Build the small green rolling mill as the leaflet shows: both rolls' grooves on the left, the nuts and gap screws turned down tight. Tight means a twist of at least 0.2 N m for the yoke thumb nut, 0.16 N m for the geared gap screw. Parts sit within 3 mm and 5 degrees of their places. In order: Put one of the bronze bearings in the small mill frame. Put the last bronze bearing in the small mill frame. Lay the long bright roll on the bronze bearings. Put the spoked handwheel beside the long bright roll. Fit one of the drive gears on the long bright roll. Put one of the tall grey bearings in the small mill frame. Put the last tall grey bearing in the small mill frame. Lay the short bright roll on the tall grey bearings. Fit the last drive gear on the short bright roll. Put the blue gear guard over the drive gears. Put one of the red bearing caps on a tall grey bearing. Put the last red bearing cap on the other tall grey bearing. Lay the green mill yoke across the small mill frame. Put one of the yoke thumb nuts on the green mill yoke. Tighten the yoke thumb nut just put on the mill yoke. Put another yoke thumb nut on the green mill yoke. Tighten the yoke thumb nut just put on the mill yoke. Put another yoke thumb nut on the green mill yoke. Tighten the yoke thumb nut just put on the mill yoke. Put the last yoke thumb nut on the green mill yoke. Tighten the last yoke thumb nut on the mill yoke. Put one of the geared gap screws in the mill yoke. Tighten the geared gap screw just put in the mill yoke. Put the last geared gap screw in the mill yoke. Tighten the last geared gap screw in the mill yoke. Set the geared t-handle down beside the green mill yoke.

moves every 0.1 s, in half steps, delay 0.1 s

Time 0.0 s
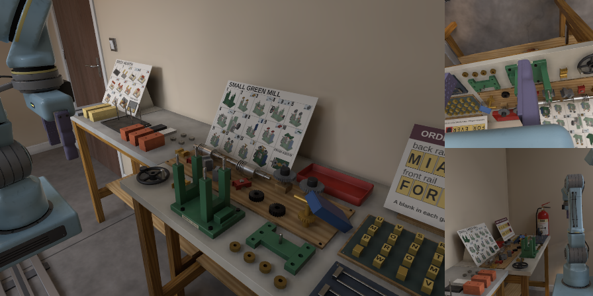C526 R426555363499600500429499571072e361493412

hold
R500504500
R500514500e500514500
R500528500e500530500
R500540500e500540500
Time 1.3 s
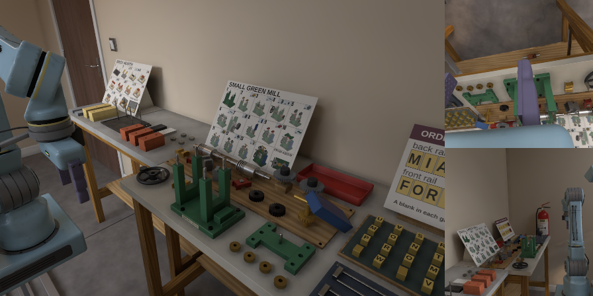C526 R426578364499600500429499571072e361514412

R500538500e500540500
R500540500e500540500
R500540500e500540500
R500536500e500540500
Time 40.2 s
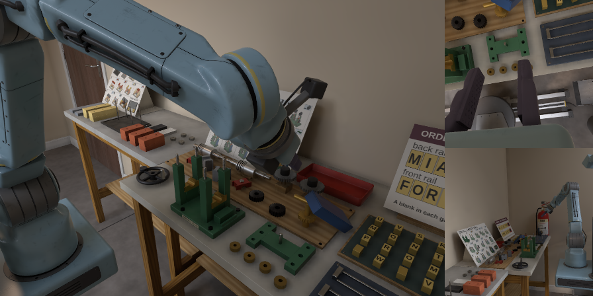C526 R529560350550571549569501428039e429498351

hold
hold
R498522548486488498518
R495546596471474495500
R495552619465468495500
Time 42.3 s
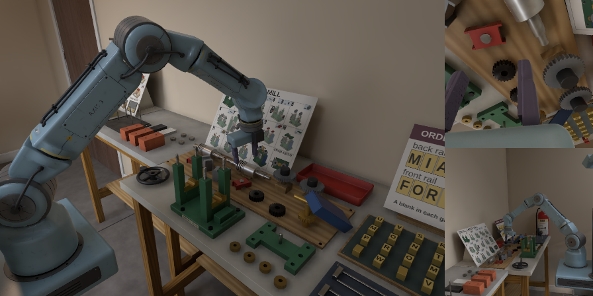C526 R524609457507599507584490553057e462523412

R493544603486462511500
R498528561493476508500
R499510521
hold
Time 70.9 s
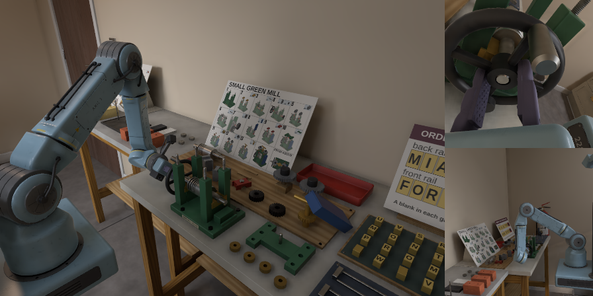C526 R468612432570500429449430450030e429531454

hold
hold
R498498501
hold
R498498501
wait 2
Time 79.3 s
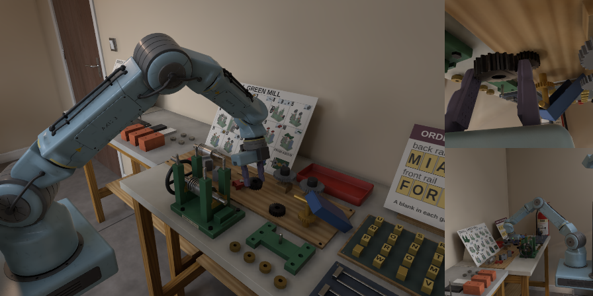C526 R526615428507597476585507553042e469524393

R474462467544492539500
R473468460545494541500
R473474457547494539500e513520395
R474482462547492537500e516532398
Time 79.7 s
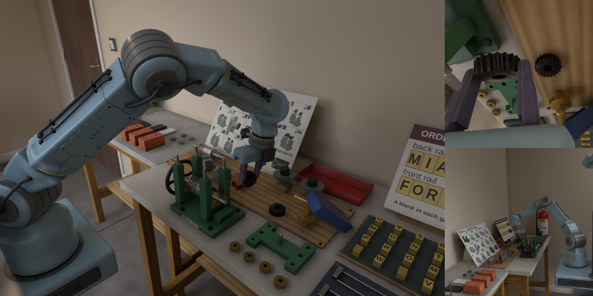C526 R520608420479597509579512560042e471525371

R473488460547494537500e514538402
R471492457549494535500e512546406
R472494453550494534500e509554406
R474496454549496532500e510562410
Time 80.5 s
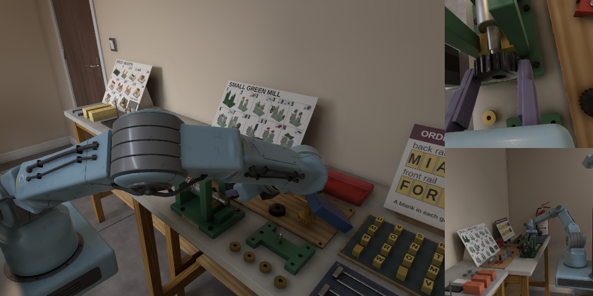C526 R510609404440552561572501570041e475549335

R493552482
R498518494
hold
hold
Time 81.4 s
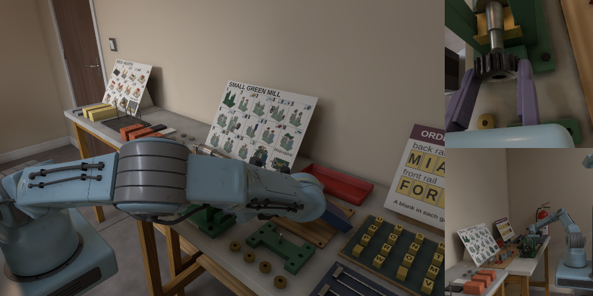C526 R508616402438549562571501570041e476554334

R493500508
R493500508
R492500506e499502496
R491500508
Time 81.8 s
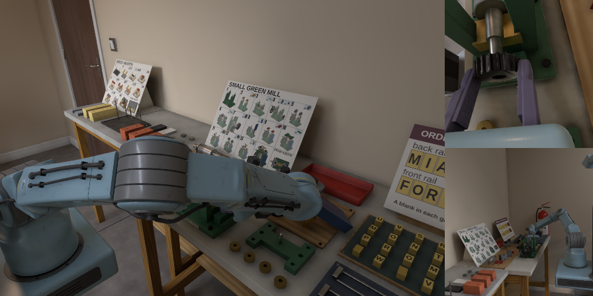C526 R506616404438549562571501570041e476554333

R492500506
R493498508
R493498508
R493498508
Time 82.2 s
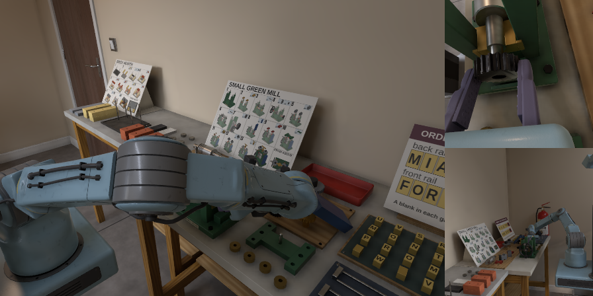C526 R505616405438549562571501570041e476553333

R493498508
R493500508
R492500509
R492498506
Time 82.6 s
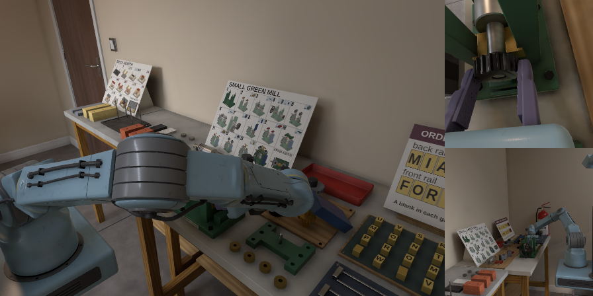C526 R503616407438549562571501570042e476552334

R495498504
hold
hold
R500500500501500502510
R500500500501500502508
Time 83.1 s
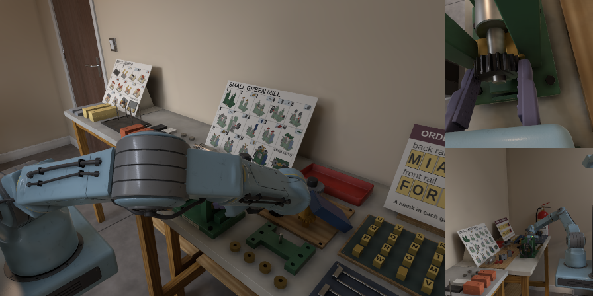C526 R502616408439549562571501570041e476552334

hold
hold
hold
R504500502
R507498502
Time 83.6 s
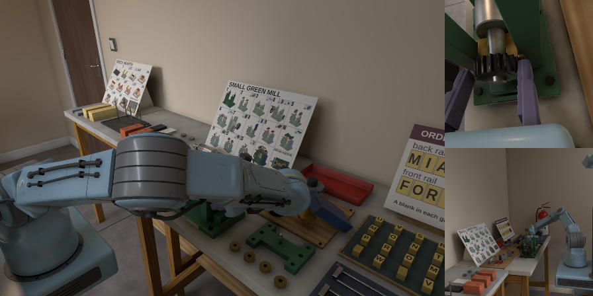C526 R502616408438549562571501570050e476552334

R512492493
R519486482
R521484478
R521484481
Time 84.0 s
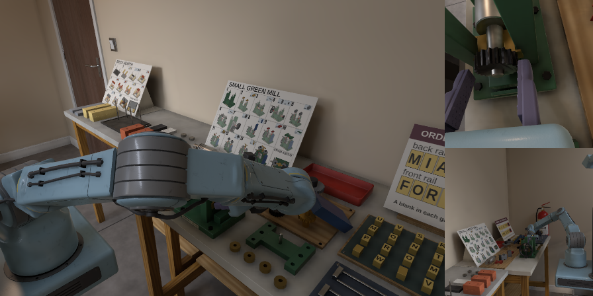C526 R506614406438549562571501570050e476552334

R511490488
R503496497
hold
hold
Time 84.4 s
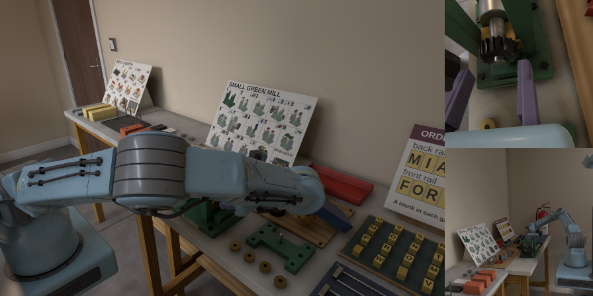C526 R508612404438549562571501570050e476552334

hold
Re500488510
Re500472526
Re500464536
Re501464540
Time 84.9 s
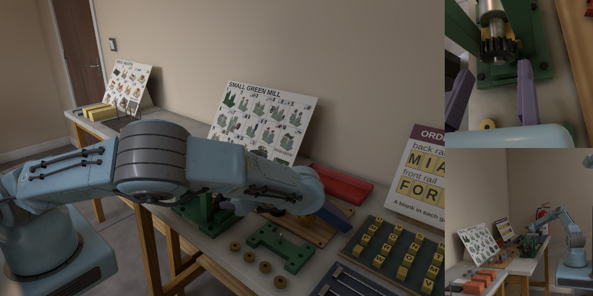C526 R508612404438549562571501570050e476547339

Re501468540
Re500470541
Re501474543
Re501476543
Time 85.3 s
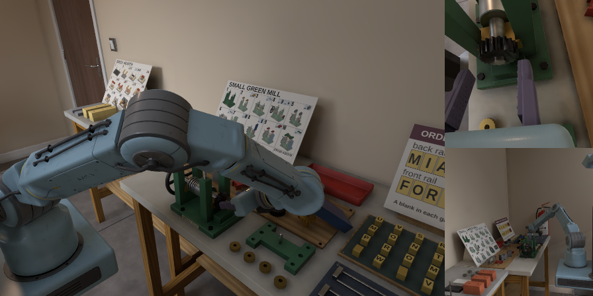C526 R508612404438549562571501570050e476540348

Re501478543
Re502480544
Re502482544
Re502486544
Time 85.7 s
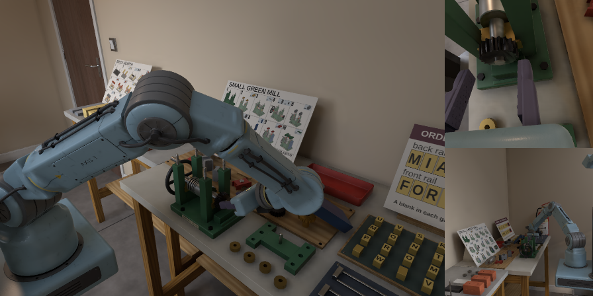C526 R508612404438549562571501570050e476536358

Re501488543
R501502502e502490544
Re501492540
R500500500
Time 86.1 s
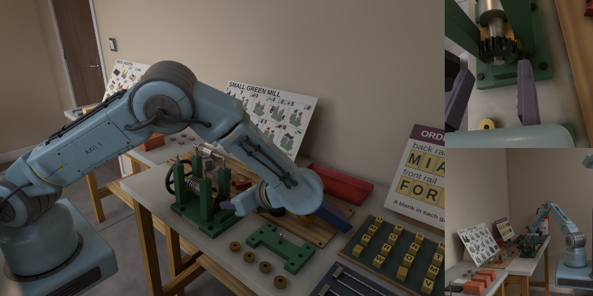C526 R508612404438549562571501570050e477534367

hold
hold
hold
R498454522497494497495
R495406545495490491500
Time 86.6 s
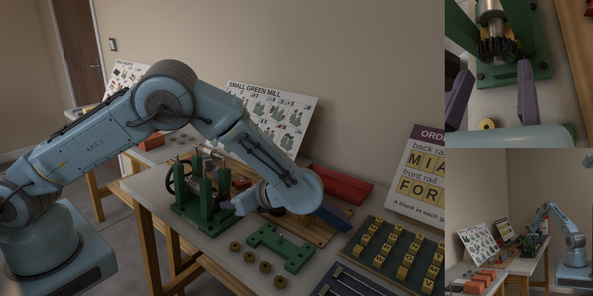C526 R508611404438549561571502571050e475531369

R494390556494486489500
R495394555494486492500
R497404567495486494500
R494418582495484491500
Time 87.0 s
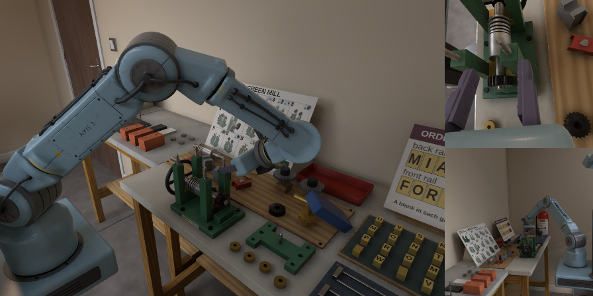C526 R507590414436555554564500577045e469522375

R493452600495484491500
R492488612497484493500
R494534605495484494500
R495570593495484494500
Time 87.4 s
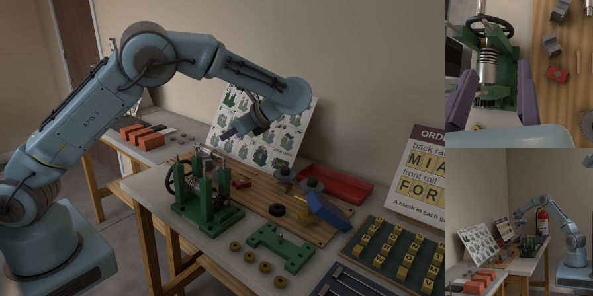C526 R506580438434562542553499585045e468522391

R496594575495486491500
R496606559495486491500
R498612552495486494500
R499606550495486494500
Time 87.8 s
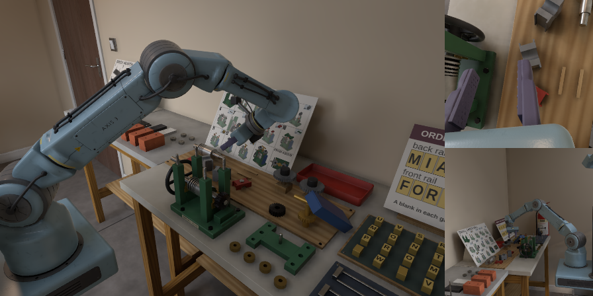C526 R505601454433567531543500590045e474534404

R498564530
hold
R502500499
hold
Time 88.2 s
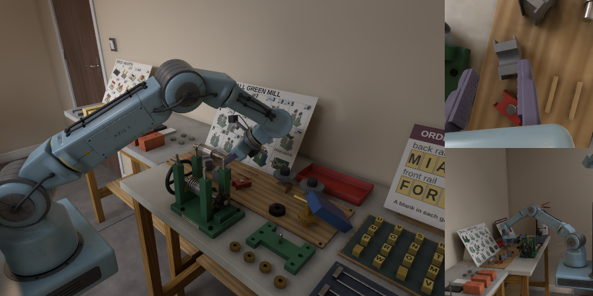C526 R504612459433569527538501592045e476539408

R500504500
R497522500500498500500
R498542501
R498546501
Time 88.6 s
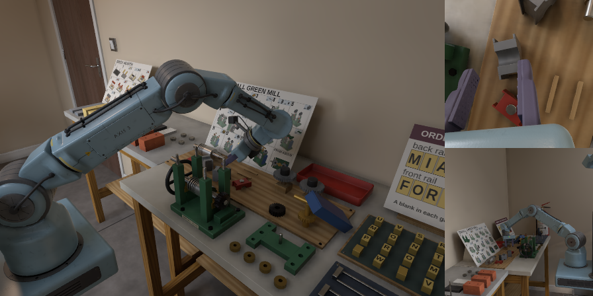C526 R504615459433569526537501593045e477542409

R499538498
R499530496
R499528496
R499516496
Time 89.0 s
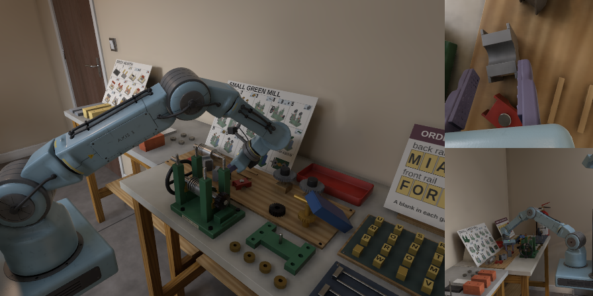C526 R504623459433569526537501593045e478544410

hold
R500500500
R500500500500500500460
R500500500500500500460
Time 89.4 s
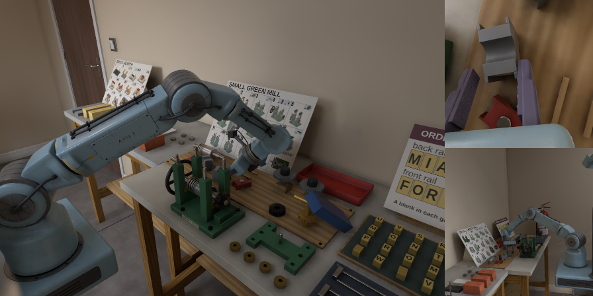C526 R504625459433569526537501593045e479545410

R499500498500500500460
R500500500500500500466
R500500500
hold
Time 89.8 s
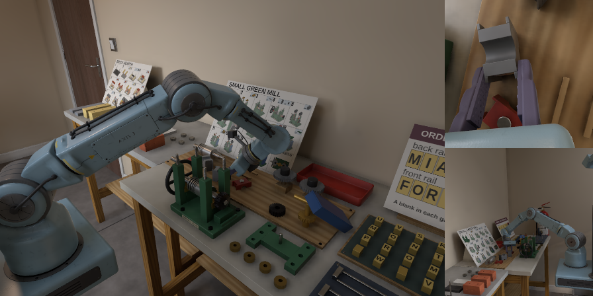C526 R504625459433569526537501593031e479545410

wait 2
R500466500
R499434498499496496500
R497416487495484478500
R498414476490470462500
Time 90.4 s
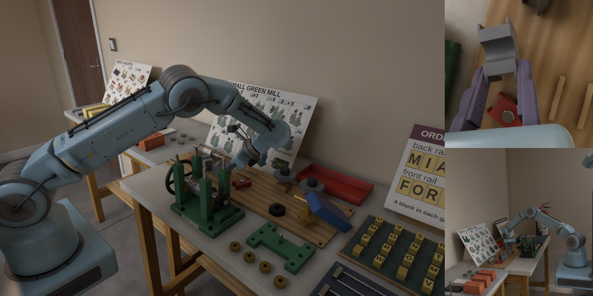C526 R504616458435572524535500594031e474536409

R499410473490462459500
R499410473492460465500
R499410473496460470500
R496410473500462477500
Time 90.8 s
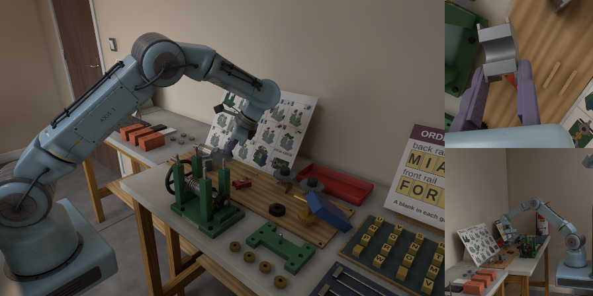C526 R504597452455589504507500600031e461520408

R496412473499460486500
R496416470498460494500
R490428462498462501500
R487440449496460508500
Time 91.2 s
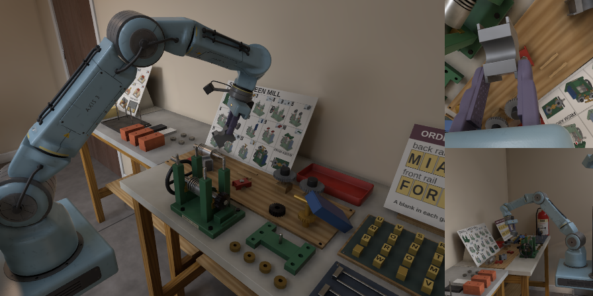C526 R503578446464593491478500597031e453512405

R484456438493460516500
R482470430489462522500
R479484419486462527500
R476496416481462531500
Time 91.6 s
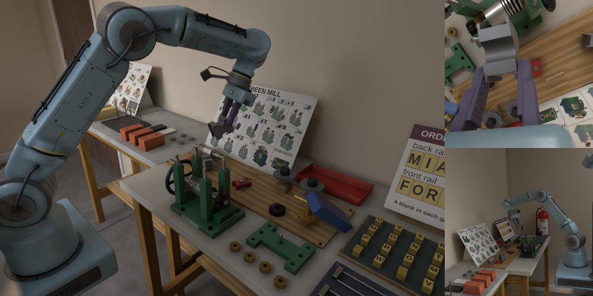C526 R499570431457587475450501587031e452510401

R480514424477466532500
R485534433477472529500
R492570455485482520500e529522495
R497594477492492509500
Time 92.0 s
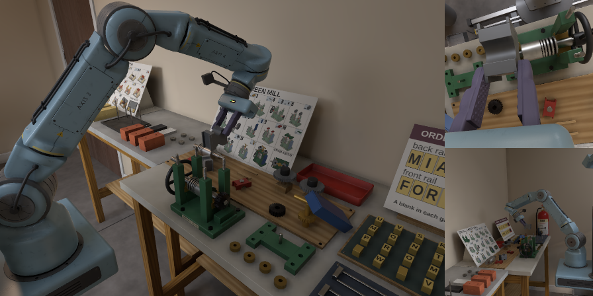C526 R495575416449571452432500573031e455512400

R501566492
R500520500
hold
hold
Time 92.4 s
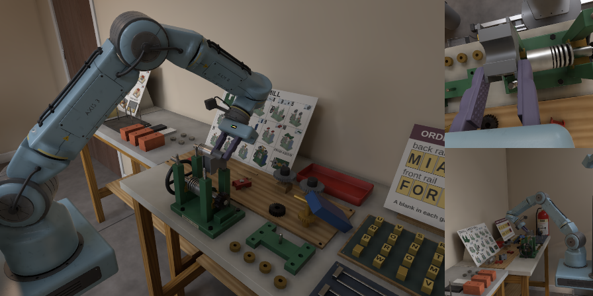C526 R494586414448569450430500572031e458515400

R500500500
R500502500
R501508502498500501500
R500510503
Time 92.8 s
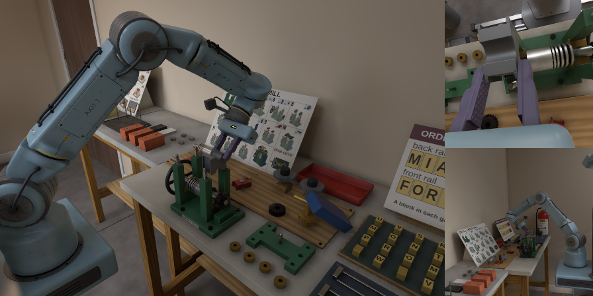C526 R495587414448569450430500572031e459515401

R500510503
R500508500498500501500
R500508500
R500510500
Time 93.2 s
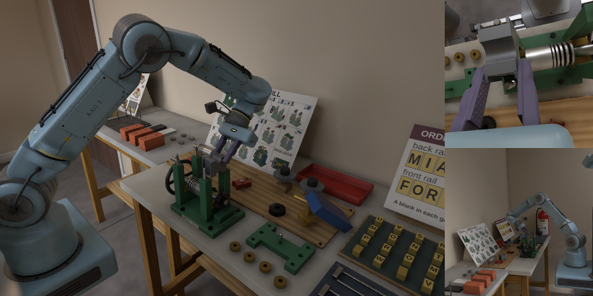C526 R495589414448568449430500572031e460516401

R500510500
R500508500
R500508500
R500510500
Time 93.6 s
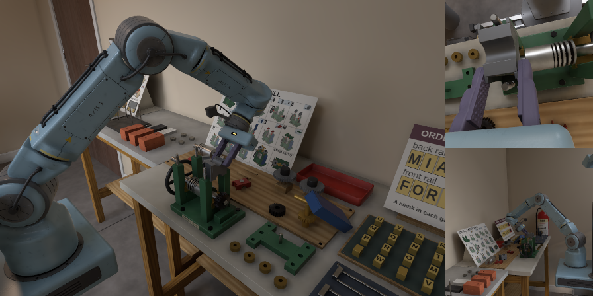C526 R495592414448568449430500571031e461517401

R500510500
R500510500
R500510500
R500510500
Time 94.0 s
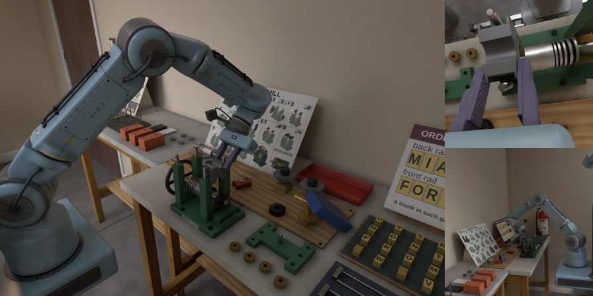C526 R495594414448568449430500572031e462518401

R500508500
R500508500
R500508500
R500510500
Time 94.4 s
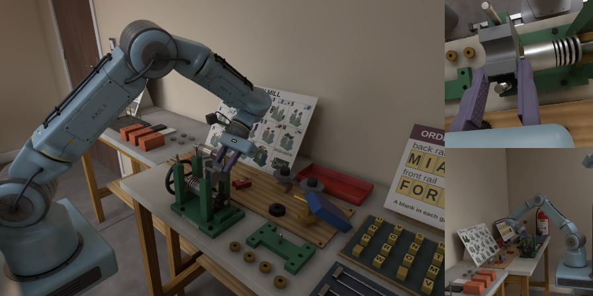C526 R495597414448568449430500572031e463519402

R500510500
R500510500
R500508500
R500508500
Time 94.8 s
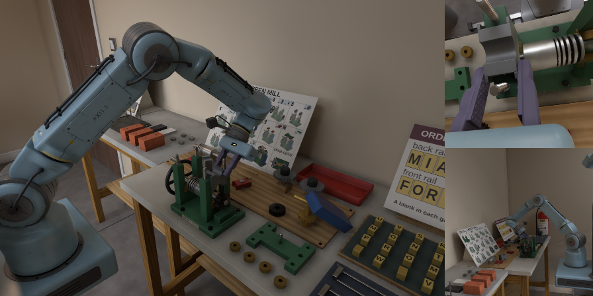C526 R495599414448568449430500572031e464520402

R500510500
R500510500
R502508499
R502508499
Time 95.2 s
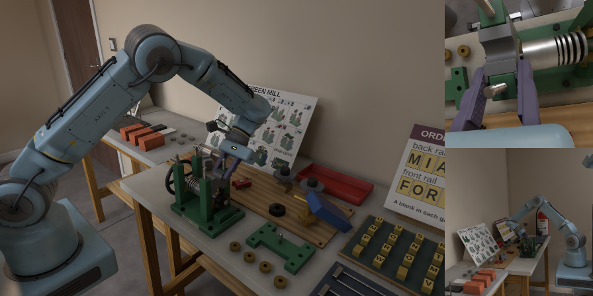C526 R495602414448568449430500572031e465521402

R502510499
R502510499
R502510499
R502510499
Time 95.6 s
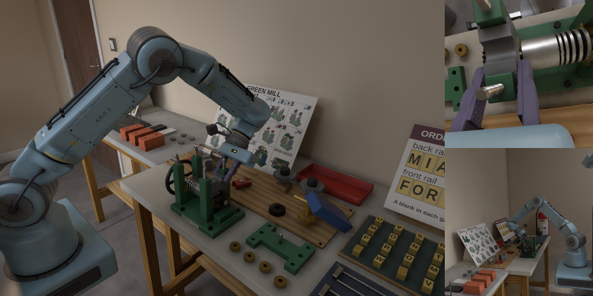C526 R495604414448568449430500572031e465522402

R502510499
R502510499
R502510499
R502510499
